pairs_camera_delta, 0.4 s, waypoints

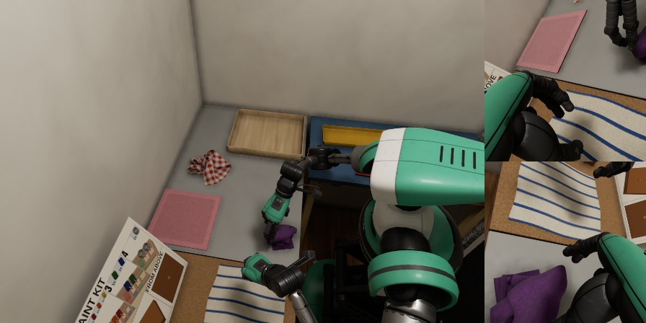R 128 228 1091, 7 62 78, -59 66 -47, 95, tips 15 -8 124, 24 102 126, 6 102 126, -10 40 66, -22 39 59. L 54 346 925, 1 67 74, 63 57 -53, 36, tips 15 -21 124, 24 -73 125, 6 -73 125, -10 -40 66, -21 -39 59. Base. Camera 1861, 0 -68 -73

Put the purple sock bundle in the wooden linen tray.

R: position x=-1 y=-3 z=+3 rotation rx=-1.4 ry=+15.1 rz=+19.9 grip=+1 thumb thumb_x=+0 thumb_y=+0 thumb_z=+0 index index_x=+0 index_y=+0 index_z=+0 middle middle_x=+0 middle_y=+0 middle_z=+0 ring ring_x=+0 ring_y=+0 ring_z=+0 little little_x=+0 little_y=+0 little_z=+0 | L: position x=+0 y=+0 z=+0 grip=-1 thumb thumb_x=+0 thumb_y=+0 thumb_z=+0 index index_x=+0 index_y=+0 index_z=+0 middle middle_x=+0 middle_y=-1 middle_z=+0 ring ring_x=+0 ring_y=+0 ring_z=+1 little little_x=+0 little_y=+0 little_z=+0 | base forward=+0 left=+0 turn_left=+0.0
